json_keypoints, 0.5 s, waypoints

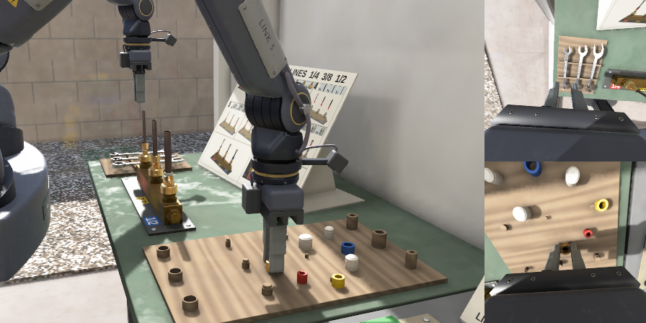R 477 -219 806, 0 0 -100, -13 -99 0, 20. L 409 492 950, 0 0 -100, 0 -100 0, 24. Base. Camera 195 -843 1131, 34 91 -26, 94 -35 1
{"right": {"points": [477.6, -219.3, 925.5, 480.1, -199.2, 805.5, 474.9, -239.1, 805.5]}, "left": {"points": [409.2, 492.0, 1070.4, 408.7, 469.9, 950.4, 408.7, 513.6, 950.3]}, "base": [0.0, 0.0, 0.000]}

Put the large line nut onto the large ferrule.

{"right": {"points": [467.8, -192.7, 987.6, 466.9, -175.5, 867.6, 468.3, -209.8, 867.5]}, "left": {"points": [409.3, 491.8, 1070.4, 408.7, 469.8, 950.5, 408.8, 513.5, 950.4]}, "base": [0.0, -0.1, 0.000]}
